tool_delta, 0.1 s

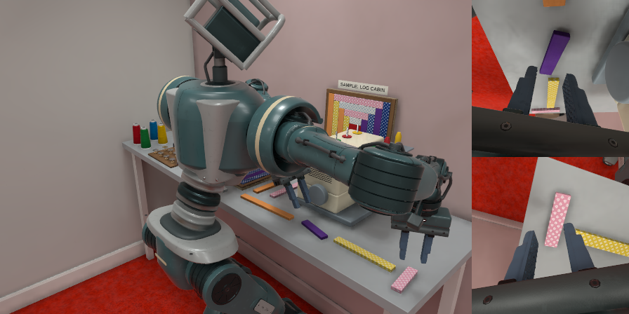R 389 518 683, 1 100 1, -93 1 36, 32. L 184 526 963, 33 88 -34, 86 -14 49, 32. Base. Camera 610, -1 36 93, 100 3 0

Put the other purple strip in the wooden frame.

R500500500 L498501507
